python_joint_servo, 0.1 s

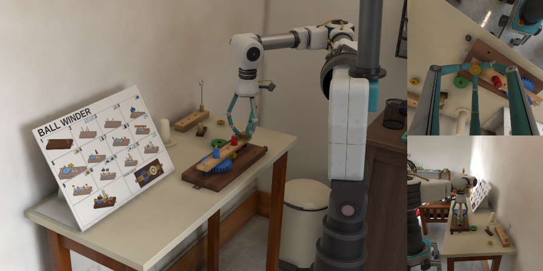R joints 29 88 -27 124 -93 89 143, 354 -360 75, 0 0 -100, 30 95 0, 25, tips 0 -19 199, 16 9 199, -16 9 199. Torso joints 300. Base. Camera 64 1324 869, 23 -88 -43, -97 -25 1
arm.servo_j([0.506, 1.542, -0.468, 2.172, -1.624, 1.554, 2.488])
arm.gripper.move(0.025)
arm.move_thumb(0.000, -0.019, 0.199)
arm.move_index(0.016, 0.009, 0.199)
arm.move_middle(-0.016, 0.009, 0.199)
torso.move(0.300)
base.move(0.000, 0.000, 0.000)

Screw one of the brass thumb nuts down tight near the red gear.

arm.servo_j([0.504, 1.536, -0.465, 2.171, -1.626, 1.560, 2.925])
arm.gripper.move(0.026)
arm.move_index(0.017, 0.010, 0.199)
arm.move_middle(-0.017, 0.009, 0.199)
